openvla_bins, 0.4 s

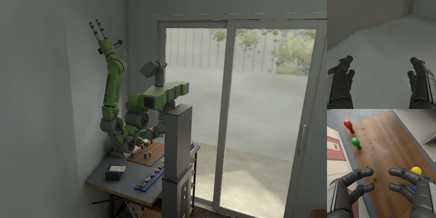R -201 351 2407, 42 71 56, 63 22 -75, 29, tips 18 -23 131, 18 23 130, -18 23 131, -18 -23 130. L -355 -424 1415, -45 -82 36, 9 35 93, 126, tips 18 74 147, 18 -74 147, -18 -74 147, -18 74 147. Base. Camera 1099, 2 -96 -28

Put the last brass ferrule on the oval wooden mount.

125 141 149 128 123 125 60 128 128 128 128 128 128 128 128 128 128 128 128 128 128 129 128 128 128 255 128 128 128 128 128 128 128 128 128 128 128 128 128 128 128
